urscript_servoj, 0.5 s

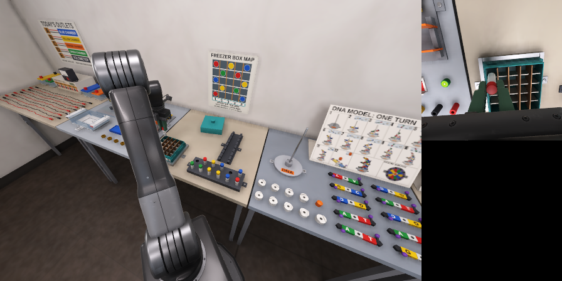R joints 3 44 66 0 69 47, 644 -92 920, 0 0 -100, -76 -65 0, 17. Torso joints 395. Base. Camera -92 -36 1443, 67 -32 -67, -43 -90 0
servoj([0.0441, 0.7747, 1.1540, -0.0027, 1.2095, 0.8255])
rq_move(216)
set_torso([0.395])
set_base([0.000, 0.000, 0.0000])

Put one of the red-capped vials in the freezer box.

servoj([0.0446, 0.8259, 1.1950, -0.0028, 1.1172, 0.8253])
rq_move(225)
